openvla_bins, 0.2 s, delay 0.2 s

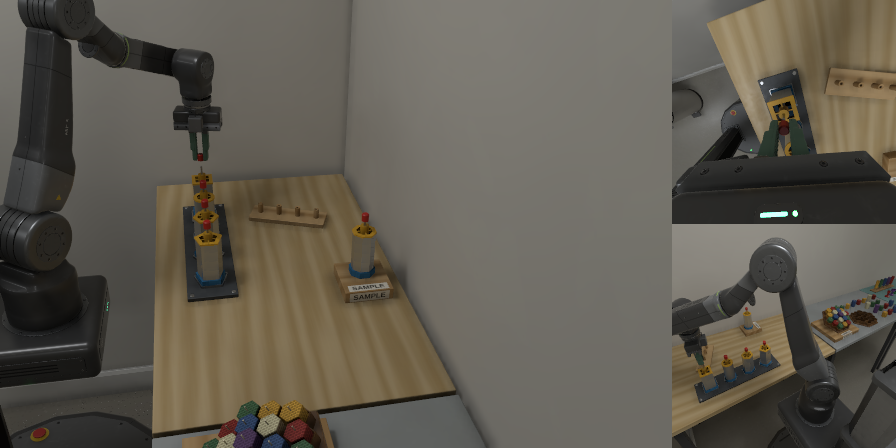R -338 -172 1631, -4 87 50, 100 2 4, 15. Base. Camera 1672, 4 -86 -50

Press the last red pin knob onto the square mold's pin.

128 136 132 128 128 128 0 128 128 128
